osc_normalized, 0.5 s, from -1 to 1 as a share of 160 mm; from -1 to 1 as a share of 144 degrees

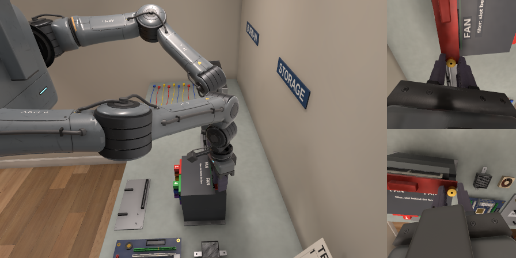R 571 -3 191, 0 0 -100, 30 -95 0, 25. L 571 183 190, 0 0 -100, -96 28 0, 25. Base. Camera 499 -557 806, -1 82 -58, 100 -2 -4

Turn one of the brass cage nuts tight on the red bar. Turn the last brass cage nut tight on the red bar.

[-0.002, 0.006, -0.001, 0.000, 0.000, 0.217, 0.47, -0.001, -0.002, -0.001, 0.000, 0.000, 0.216, 0.47, 0.000, 0.000, 0.000]
